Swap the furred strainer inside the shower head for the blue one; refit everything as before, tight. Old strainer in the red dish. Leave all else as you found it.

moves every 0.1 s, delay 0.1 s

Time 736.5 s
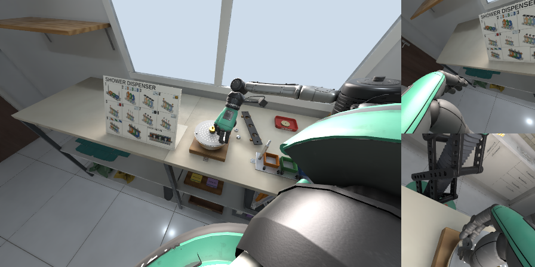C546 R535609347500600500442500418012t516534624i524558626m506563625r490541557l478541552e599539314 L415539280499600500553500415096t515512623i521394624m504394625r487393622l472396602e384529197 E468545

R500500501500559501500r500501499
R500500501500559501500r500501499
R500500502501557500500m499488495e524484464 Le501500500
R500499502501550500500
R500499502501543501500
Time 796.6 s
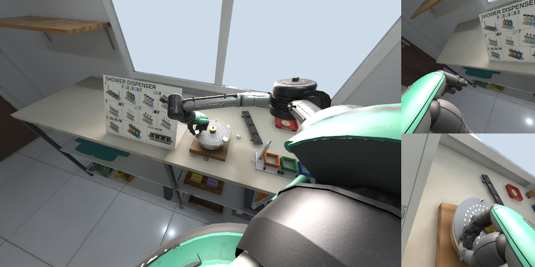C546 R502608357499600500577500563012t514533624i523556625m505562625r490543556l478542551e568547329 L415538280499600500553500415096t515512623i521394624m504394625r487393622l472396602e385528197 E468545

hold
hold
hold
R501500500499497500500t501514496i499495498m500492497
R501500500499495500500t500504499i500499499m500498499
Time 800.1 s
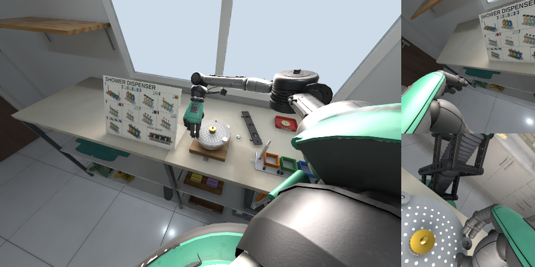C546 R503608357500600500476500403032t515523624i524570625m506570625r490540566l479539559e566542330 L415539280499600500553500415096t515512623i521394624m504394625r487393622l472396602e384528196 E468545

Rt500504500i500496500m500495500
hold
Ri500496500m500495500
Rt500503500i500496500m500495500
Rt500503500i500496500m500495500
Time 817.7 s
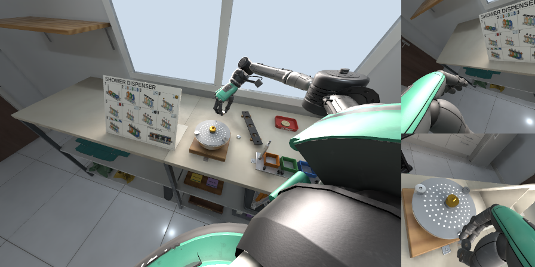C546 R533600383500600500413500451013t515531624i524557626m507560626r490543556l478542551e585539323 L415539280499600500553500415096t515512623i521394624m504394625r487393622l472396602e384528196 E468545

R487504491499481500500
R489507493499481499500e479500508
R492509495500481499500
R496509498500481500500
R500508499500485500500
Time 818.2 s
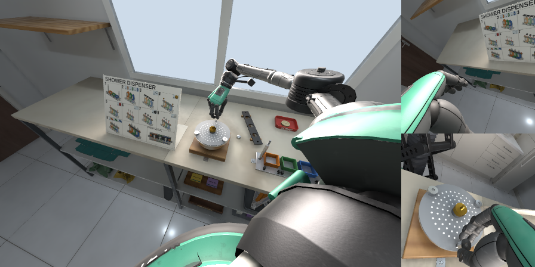C546 R527602379500600500434500425013t515531624i524557626m507560626r490543556l478542551e576540327 L415538280499600500553500415096t515512623i521394624m504394625r487393622l472396602e384528197 E468545

R500504500500492500500
hold
hold
hold
R500501499i499494498m499491496
R499502498
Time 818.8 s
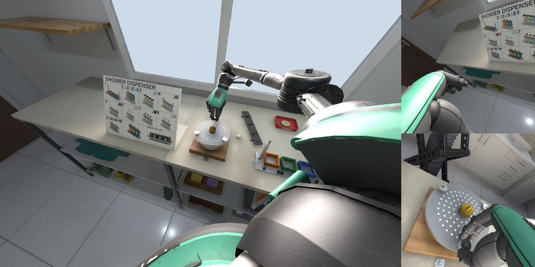C546 R527604379500600500445500417013t515531624i524557626m507560626r490543556l478542551e572541329 L415538280499600500553500415096t515512623i521394624m504394625r487393622l472396602e384528197 E468545

R499503498
R499503499
R500506500
R500508500
R500506500
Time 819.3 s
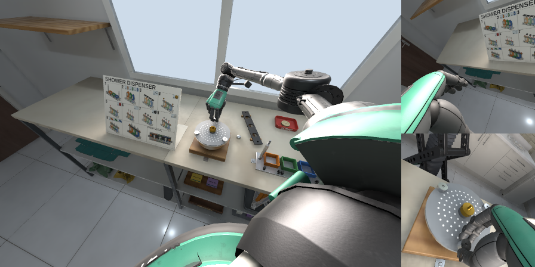C546 R527606379500600500445500417013t515531624i524557626m506560625r490543556l478542551e572542329 L415538280499600500553500415096t515512623i521394624m504394625r487393622l472396602e384528196 E468545

hold
R500501500t500515496m500491496
Rt501517495i498493498
Rt500515496i498494498
R501501501t501519494i498492497m499490495
R502501502t501522492i498491496m499488494
R502501502500504500500
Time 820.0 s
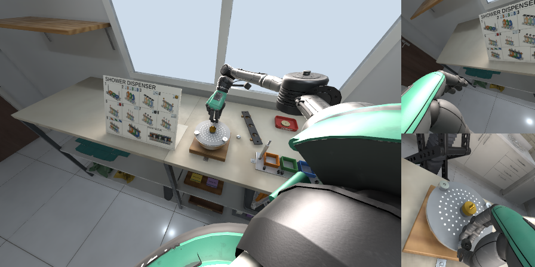C546 R527608379500600500445500417013t515531624i524557626m506560625r490543556l478542551e571542329 L415538280499600500553500415096t515512623i521394624m504394625r487393622l472396602e384528197 E468545

R502501502500512500500t501521493
R502501502500526500500t501520493
R502501501500542500500
R502501501501553500500e552491478
R502501501501557500500
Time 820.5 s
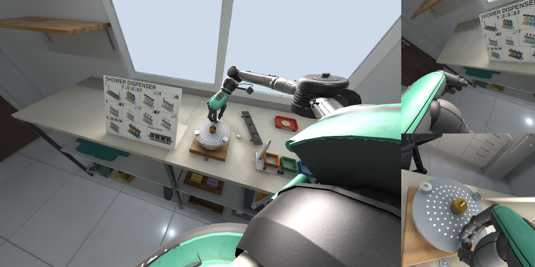C546 R527608379501600500416501446012t515532624i524557625m506561625r490543556l478542551e581542326 L415539280500600500553500415096t515512623i521394624m504394625r487393622l472396602e385528197 E468545

R502501501501557501500
R502501501501555501500
R503501501501551501500
R503501501500545501500
R502500501500541501500
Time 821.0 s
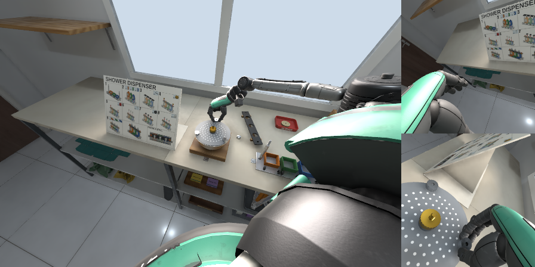C546 R527608379501600500406501535012t515532624i524558625m506561625r490543556l478542551e601537313 L415539280500600500553500415096t515512623i521394624m504394625r487393622l472396602e385528197 E468545

R502500500501539501500
R502500500501539501500
R502500500500541500500
R502500500500543500500
R501500500500548500500
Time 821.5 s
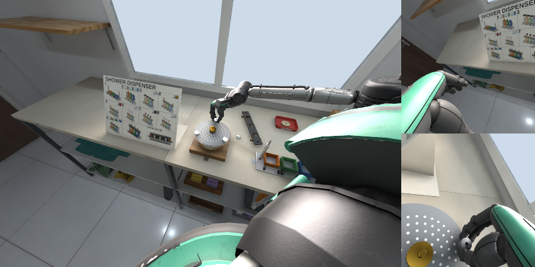C546 R527608379500600499450501586012t515532624i524558625m506561625r490543556l478542551e605536309 L415539280499600500553500415096t515512623i521394624m504394625r487393622l472396602e385528196 E468545

R502500500500553500500e481504518
R502500500500557500500
R502499500501558499500
R501499500500558499500
R501499501500557499500e456509525
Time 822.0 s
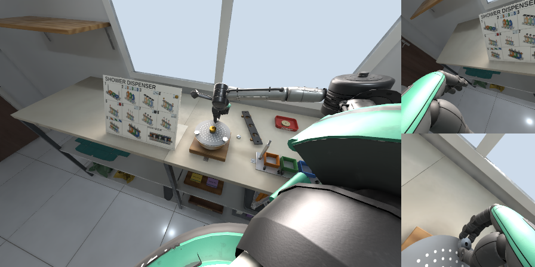C546 R527608379499600500540500592012t515532624i524557625m506561625r490543556l478542551e595539318 L415538280499600500553500415096t515512623i521394624m504394625r487393622l472396602e385528196 E468545

R502499501500557500500
R502499500500556499500
R501499500500543499500
R501499499500522499500
hold
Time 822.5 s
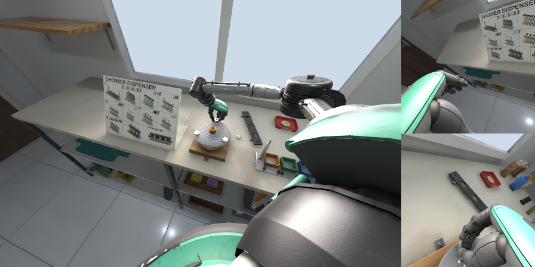C546 R527608380500600500596500529012t515531624i524557625m506560625r490543556l478542551e575544327 L415539280499600500553500415096t515512623i521394624m504394625r487393622l472396602e385528196 E468545

Rt501517495i499492498m500488495
Rt500515496i499493498m500489495
R500499500500499500500t500511497i499495499m500492497
R500499500500497500500t500504499i499499499m499498499
R500499500500495500500t500500499i499501500m499501500
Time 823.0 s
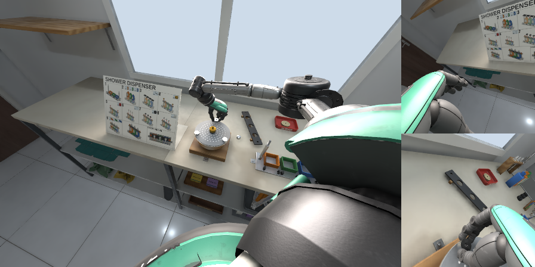C546 R527608380500600500596500528013t515530624i524556626m507560625r490543556l478542551e573545328 L415539280499600500553500415096t515512623i521394624m504394625r487393622l472396602e384528196 E468545

R500499499500488500500t500499500i500502500m499501500e510493498
R500499499500479500500t500499500i500502500m500502500
R500500499500464500500t500498500i500502500m500502500
R500500499500451500500t500495500i500508499m500506500r500499502l500499501
R501500498500444500500t500493500i500511499m500507500r500498504l500499503
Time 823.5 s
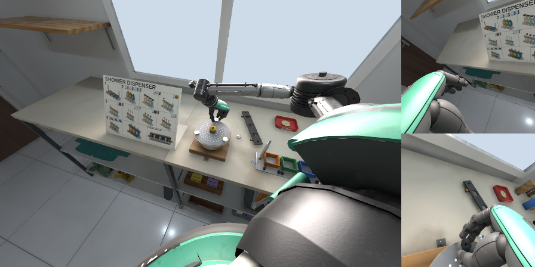C546 R527608380500600500578500562020t515527624i524560626m506563625r490543556l478542551e580542326 L415538280499600500553500415096t515512623i521394624m504394625r487393622l472396602e385528196 E468545

R501499498500442500500t500496500i500509500m500506500r500497505l500499503
R500500498500442500500t500499500r500499506l501499505
R500500499500443501500r500499504
R500499500500446501500r500500504l500500503
R500499499500449501500l500500502
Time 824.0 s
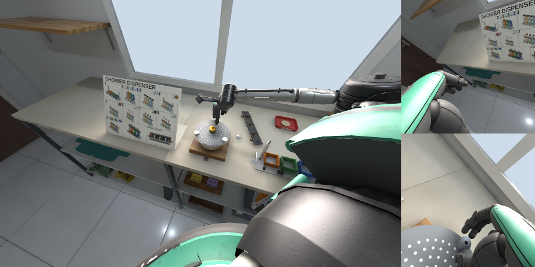C546 R527608379500600499491501600033t515523624i524571626m506570625r490540563l479540557e600538314 L415538280499600500553500415096t515512623i521394624m504394625r487393622l472396602e384528197 E468545

R501500500500453501500r500500502l500500502
R501500501500458501500
R501499502501461501500
R501499502501463501500l500499501
R501499501500462500500
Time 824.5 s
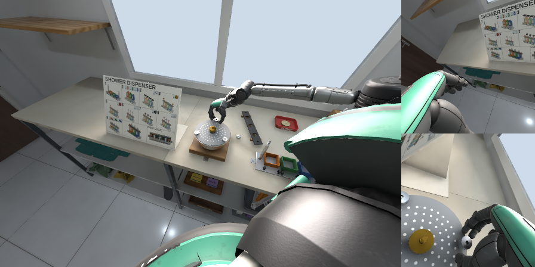C546 R527608379500600500425501566033t515523624i524571626m506570625r490540566l478540559e605536309 L415538280499600500553500415096t515512623i521394624m504394625r487393622l472396602e384528196 E468545

R501500501500459499500e487502513
R500500500500455500500
R500499501500449500500
R500500500499445500500
R499500500499442500500
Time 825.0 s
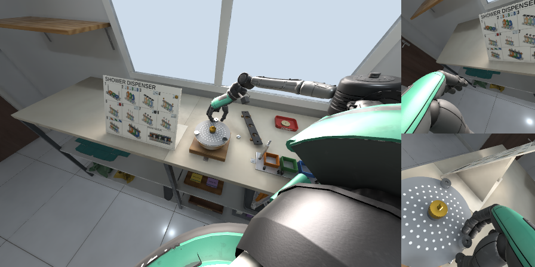C546 R528608379501600500400501494033t515523624i524571626m506570625r490540566l478539560e598538316 L415538280499600500553500415096t515512623i521394624m504394625r487393622l472396602e384528197 E468545

R499500500499442499500e446508528
R499500500500442499500
R500499501500442499500
R500500500500442498500
R500499500500442498500e444498511
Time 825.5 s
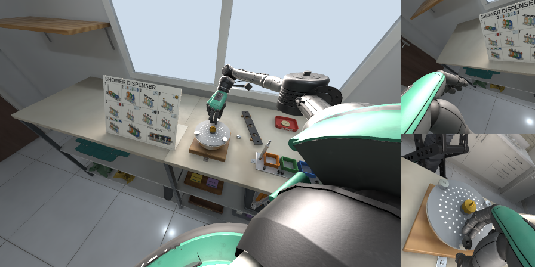C546 R527608379499600500451500413033t515523624i524571626m506570625r490540566l478539560e572543328 L415539280499600500553500415096t515512623i521394624m504394625r487393622l472396602e384528196 E468545

R500499500500442498500
R500498501500445498500
R500499501500464498500
R501500500500485498500
hold
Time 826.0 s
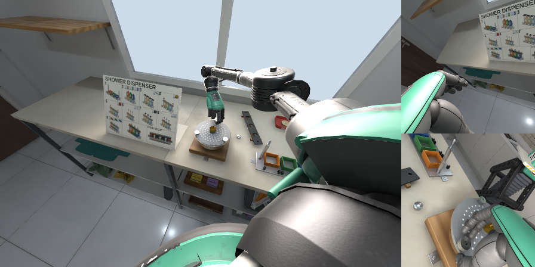C546 R527608379499600500530500404033t515523624i524571626m506570625r490540566l478539560e553541332 L415538280499600500553500415096t515512623i521394624m504394625r487393622l472396602e385528197 E468545

R501500500
hold
Rt500505500i500494500m500495500
hold
Rt500505500i500494500m500495500
Rt500504500i500494500m500495500
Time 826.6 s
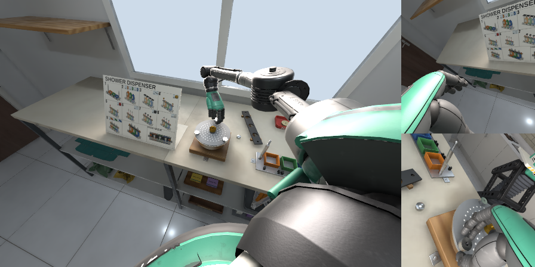C546 R527608379500600500530500405025t515526624i524566626m506566625r490540566l478539560e553541331 L415538280499600500553500415096t515512623i521394624m504394625r487393622l472396602e384528197 E468545

Rt500504500i500494500m500495500
Rt500504500i500494500m500495500
Rt500504500i500494500m500500499
Rt500499500i500493499
Rt500507498i499496498m500494498l501500499
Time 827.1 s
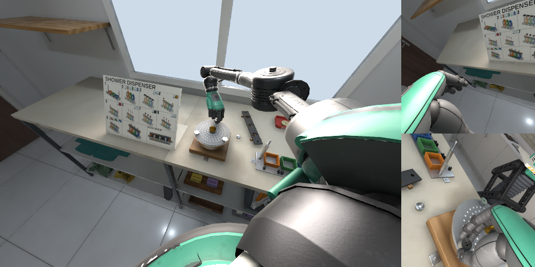C546 R527608379500600500530500405015t515531625i525558626m506563626r490540566l478539560e553541332 L415538280499600500553500415096t515512623i521394624m504394625r487393622l472396602e384528197 E468545

Rt501514495i498494497m500491497r500500497l501500497
R500500500500504500500t501518494i497492496m500490496
R500500500501512500500t501515495i498493497m500492497r500500497l501500497
R500500500501526500500t501514496r500500497l501501497
R500500500501542501500e520501499
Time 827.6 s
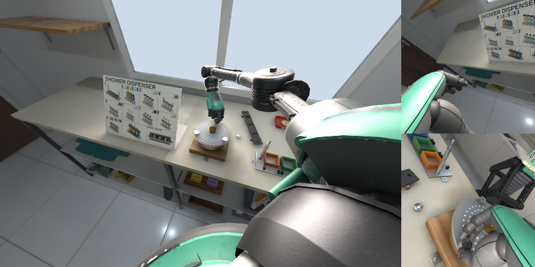C546 R527608379500600500524500403012t515532624i524557625m506562625r491540563l479539557e553542331 L415538280499600500553500415096t515512623i521394624m504394625r487393622l472396602e384528197 E468545

R500500500500553501500m499491497r499500497l500500498
R500501500500558501500t502516495i498492497m499490496r499500497l500500498
R500501500501559501500t502518494i498490497m499489496l500500498e560498487
R500500500501559501500t502520493i498489496m500488495r500501498l500501498
R501501501501558501500t501519493
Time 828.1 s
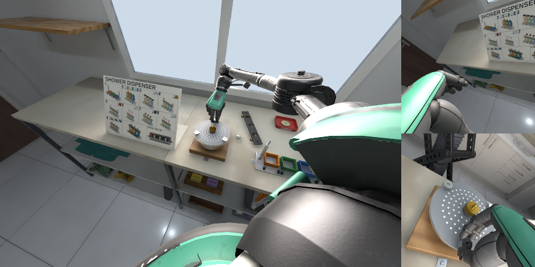C546 R527608379501600500441501419012t516533624i524558625m506562625r490540558l479540553e572542329 L415539280499600500553500415096t515512623i521394624m504394625r487393622l472396602e384528197 E468545

R501501501501558502500r500501499l500501499
R501501501501558501500r500501499l500501499
R501501501501557501500
R501501502501553501500
R502501501501547501500r500502499
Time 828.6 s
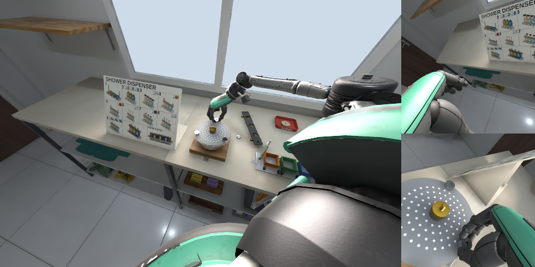C546 R527608379501600499401501515012t516533624i524558625m507562625r490541557l478541551e601538313 L415539280499600500553500415096t515512623i521394624m504394625r487393622l472396602e384528197 E468545

R502500501501541501500
R501500501501538501500
R501500501501538500500
R501500500500539500500
R501500500500541500500
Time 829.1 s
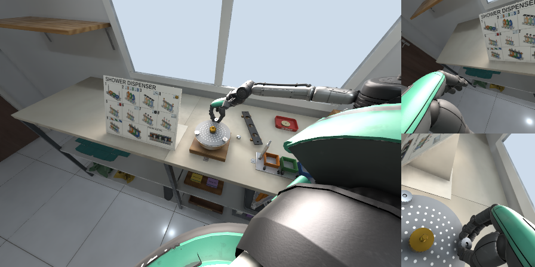C546 R527608379500600499430501571012t516533624i524557625m507562625r490543556l478541551e605536309 L415539280499600500553500415096t515512623i521394624m504394625r487393622l472396602e385528197 E468545

R501500501500545499500e491501510
R502500501500551499500
R502500501500556499500
R502500501500558500500
R502500501500559500500e459509528
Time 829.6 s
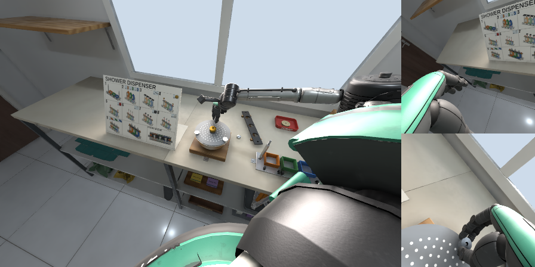C546 R527608379499600499504501600012t516533624i524557625m507562625r490543556l478541551e599537314 L415538280499600500553500415096t515512623i521394624m504394625r487393622l472396602e385528197 E468545

R502500501500558499500
R503500500500558499500
R503500500500558499500e455509519
R502499500500548499500
R502499499500527499500t501521493i498491497m499490496l500501500
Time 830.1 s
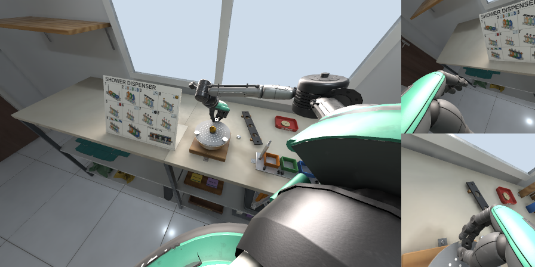C546 R527608380499600500587501550012t516532624i524557625m507561625r490543556l478541551e579543326 L415539280499600500553500415096t515512623i521394624m504394625r487393622l472396602e385528196 E468545

hold
Rt501519493i498493497m499491496
Rt501522492i498492497m499490496
Rt501518494i498493497m499492497
R501499499500498500500t500507498i499497499m500497499
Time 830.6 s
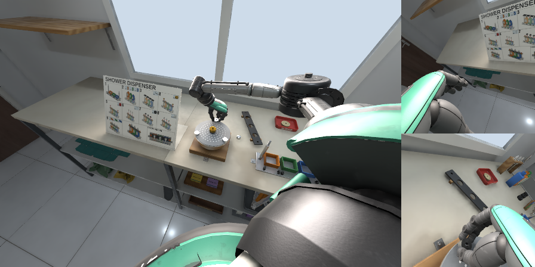C546 R527608380500600500596500527012t516532624i524557625m506561625r490543556l478542551e573544328 L415539280499600500553500415096t515512623i521394624m504394625r487393622l472396602e384528196 E468545

R501499500500495500500t500499500i501500500m501500500
R501500499500489500500t500499500i500501500m501501500
R500500499500481500500t500499500i500502500m500502500
R500500499500466500500t499498500i500502500m500503500
R500500500500452500500t499496500i500506500m500505500r500499501l500499501
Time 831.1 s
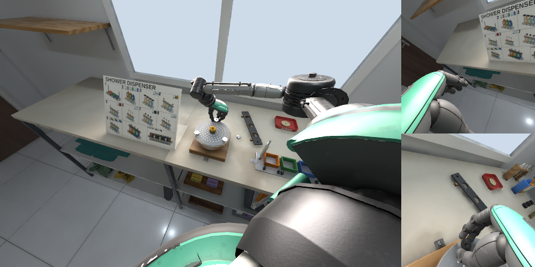C546 R527608380500600500592500540017t517529625i525559625m507562625r490543556l478542551e576543327 L415539280499600500553500415096t515512623i521394624m504394625r487393622l472396602e384528196 E468545

R500500499499444500500t498492500i500512500m500507500r500498504l501498503
R500500498499442500500t498492500i499510500r500499503l501497504
R500499497500441501500t499497500r500499506l500499504
R499499498500441501500t500501500l500499503
R499498498501444501500
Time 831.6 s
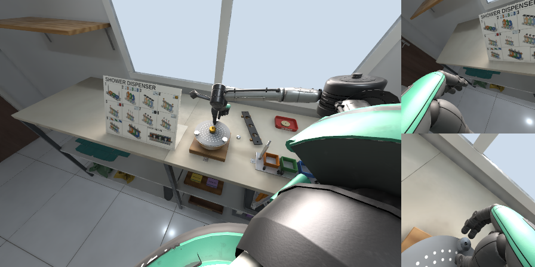C546 R527609380500600499525501597035t515521625i524570625m507570625r490541560l478539555e595539317 L415539280499600500553500415096t515512623i521394624m504394625r487393622l472396602e384528196 E468545

R500499499501448501500r500500502l501500502
R500499499500452501500r500500502
R501499500500457501500l500500502
R500498501501460501500r500500502l500500502
R501498502501462501500r500499501
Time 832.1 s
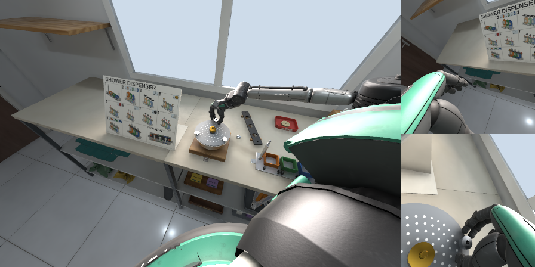C546 R527609379501600498442502581033t515523625i524571625m507570625r490541565l479539558e605536309 L415539280499600500553500415096t515512623i521394624m504394625r487393622l472396602e384528196 E468545

R500499502500462501500
R501500501500459500500e488500513
R500500500500456500500
R500498501500451500500
R499500499500446500500
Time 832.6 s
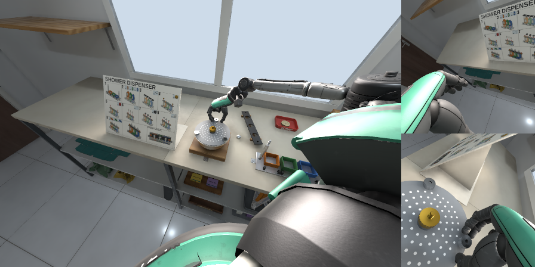C546 R528608379501600500403501525033t515523625i524571625m507570625r490540566l479539560e601536313 L415538280499600500553500415096t515512623i521394624m504394625r487393622l472396602e384528197 E468545

R499500500500443500500
R500500500500442500500
R500500500499442499500
R500500500499441498500
R499499500500441498500e437501517
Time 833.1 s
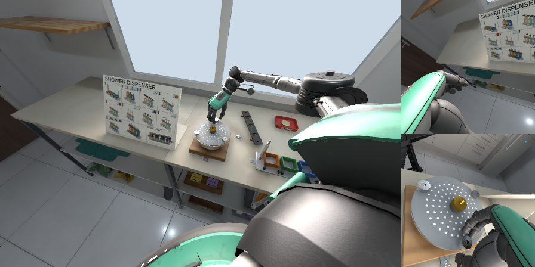C546 R528608379499600500425500434033t515523625i524571625m507570625r490540566l479539560e579541326 L415538280499600500553500415096t515512623i521394624m504394625r487393622l472396602e384528197 E468545

R499499500500442498500
R500498500500442498500
R500499500500443498500
R501499501500460498500
R501500501500481498500
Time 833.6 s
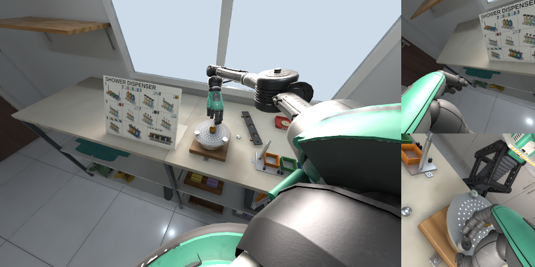C546 R527608379499600500515500401033t515523625i524571625m507570625r490540566l479539560e555542331 L415539280499600500553500415096t515512623i521394624m504394625r487393622l472396602e385528196 E468545

hold
hold
hold
Rt500505500i500495500m500495500
Rt500506500
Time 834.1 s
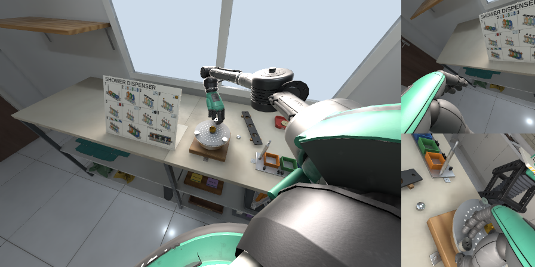C546 R527608379500600500531500405032t515523625i524570625m507570625r490540566l479539560e552542331 L415539280499600500553500415096t515512623i521394624m504394625r487393622l472396602e384528196 E468545

Ri500495500m500494500
Rt499505500i500495500m500494500
Rt499505500i500495500m500494500
Rt500505500i500495500m500499500
Rt500501500i500495500
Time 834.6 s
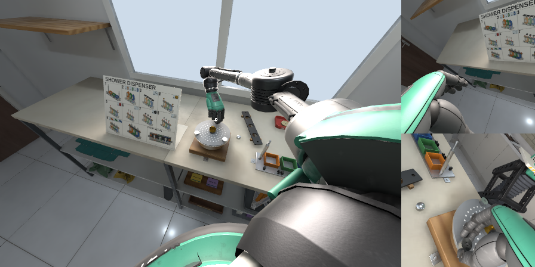C546 R527608379500600500531500405017t515531625i524562626m507563626r490540566l479539560e552542332 L415539280499600500553500415096t515512623i521394624m504394625r487393622l472396602e384528197 E468545

Ri500495500
Rt500502499i500498500m500498499
Rt501510498i499497499m499494498l500500499
Rt502518494i498493497m499491496r500500497l500500497
Rt502524492i498490496m499488495l501500497
R500500500500503500500t502522492i498490496r500500497
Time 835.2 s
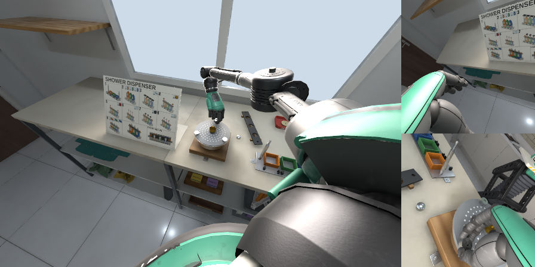C546 R527608379500600500531500405013t515533624i524558626m506562626r491540564l479539558e552542331 L415539280499600500553500415096t515512623i521394624m504394625r487393622l472396602e384528196 E468545

R500499499500511500500i498490496r500500497l501501498
R500500499501523501500m500488495l500500498
R500500499501539501500r500500497l500500498e519500500
R500500499501552501500r500500497l500500498
R500500500500557501500
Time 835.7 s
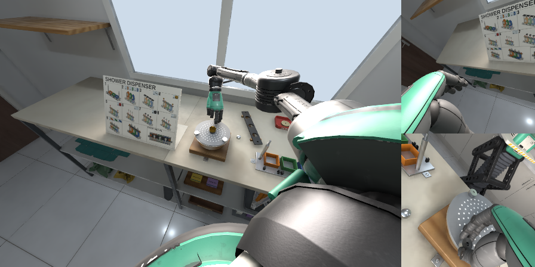C546 R527608379501600501491501400012t515533624i523558625m506562625r491540560l479540554e556542331 L415539280499600500553500415096t515512623i521394624m504394625r487393622l472396602e384528197 E468545

R500501500500558501500r499501498l500501498e556499488
R500501500500558501500
R500501500501558501500
R500501501501558501500t501521492r500501499l500501499
R500501501501558501500
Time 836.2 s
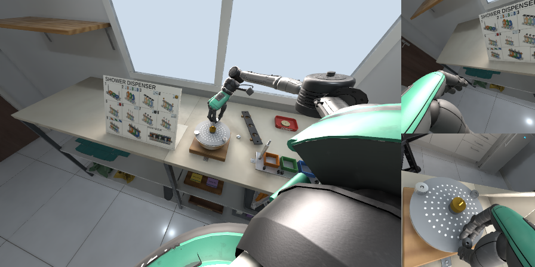C546 R527608379501600500412501453012t515534624i523558625m507562626r490541558l479541552e583541325 L415538280499600500553500415096t515512623i521394624m504394625r487393622l472396602e384528197 E468545

R501501502501556501500e543487471
R501501502501552501500r500501499
R501501502501547501500
R501501502501542500500
R501500502501539500500
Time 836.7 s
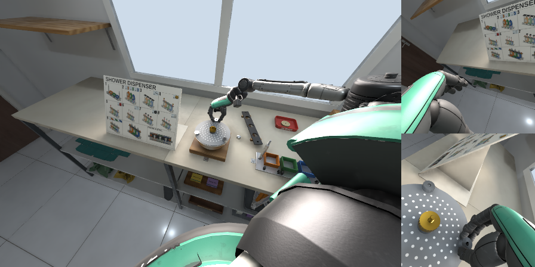C546 R527608379500600499409501541012t515534624i524559625m507563626r490542556l478542551e602537312 L415539280499600500553500415096t515512623i521394624m504394625r487393622l472396602e384528197 E468545

R501500501501537500500
R501501501501538500500
R501500501500540500500
R501500501500544500500
R501501501500549499500
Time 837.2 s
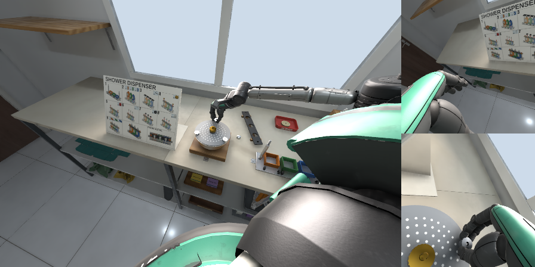C546 R527608379500600499454501589012t515534624i524559625m507563626r490542556l478542551e605536309 L415539280499600500553500415096t515512623i521394624m504394625r487393622l472396602e385528197 E468545

R502500502500555499500e477505521
R502500502500558500500
R502500502501559500500
R503500501500559499500e457508527
R503500501500558499500
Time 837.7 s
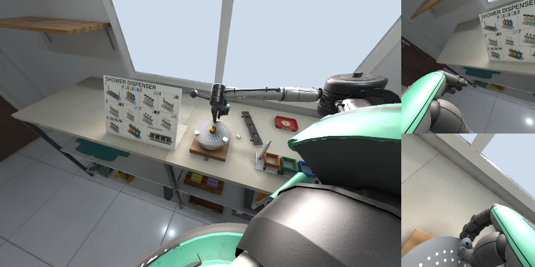C546 R527608380499600500546500589012t515533624i523558625m507562626r490542556l478542551e593539319 L415539280499600500553500415096t515512623i521394624m504394625r487393622l472396602e385528197 E468545

R503500501500558499500
R503500500500553500500
R503500499499534500500
R502500499499514500500
hold
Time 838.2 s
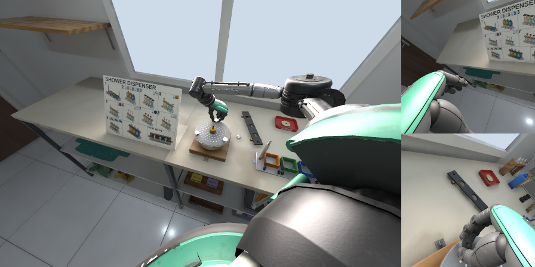C546 R527608380499600500596500528012t515532624i523557625m507561625r490542556l478542551e574544327 L415539280499600500553500415096t515512623i521394624m504394625r487393622l472396602e385528196 E468545

Rt500522492m499490496r500501499
Rt500521493i499492497
R502500499500498500500t500510497i499496499m500495498e501496501
R501500499500497500500t501500500i499500500m501500500r500499500
R501500500499491500500t500499500i500501500m500501500
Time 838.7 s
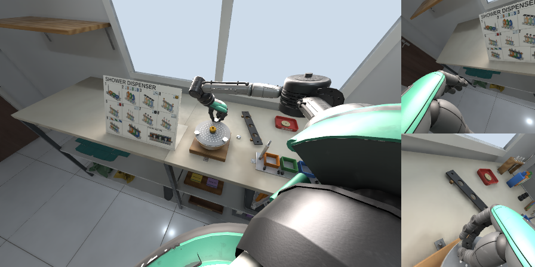C546 R527608380500600501596500528013t515532625i523558625m506561626r490543556l478542551e573543328 L415539280499600500553500415096t515512623i521394624m504394625r487393622l472396602e385528196 E468545

R500500500499484500500t500499500i500502500m500502500
R500500499499471500500t500499500i500502500m500502500
R500500498500456500500t499498500i500503500m500504500
R500500498500446500500t499492499i500510500m500508500r500500503l500499503
R500500498500442500500t498492499m500506500r500499503
